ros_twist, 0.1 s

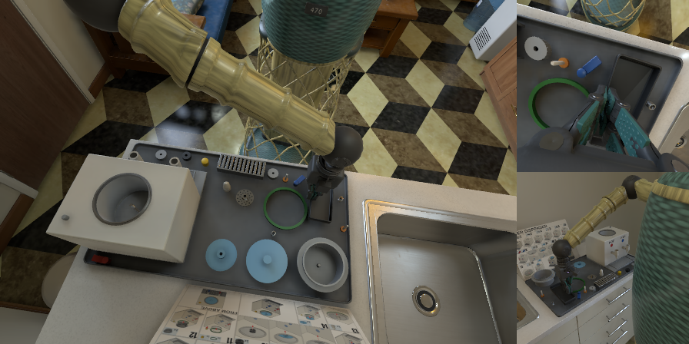R 590 121 52, 0 0 -100, -5 100 0, 2. Base. Camera 919 -3 708, -46 -6 -88, -24 97 6

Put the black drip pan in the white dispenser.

twist: {linear: {x: -0.033, y: -0.196, z: 0.072}, angular: {x: 0.00, y: -0.01, z: -0.96}}
gripper: {position: 0.000}
cmd_vel: {linear: {x: 0.000, y: 0.000}, angular: {z: 0.00}}
